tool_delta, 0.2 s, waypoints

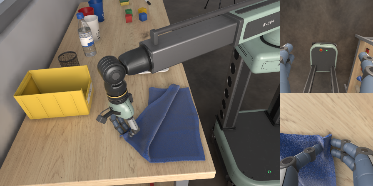R -93 570 444, 4 100 -4, -73 6 68, 17, tips 0 -17 144, 12 16 145, -12 17 145. L 671 386 225, 0 100 0, -100 0 -3, 126, tips 0 75 145, 12 -74 147, -12 -74 147. Camera 1486, -6 67 74, 100 9 0

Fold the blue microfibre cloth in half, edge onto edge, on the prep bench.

R500497502500500500483t500525488i500480492m500480492
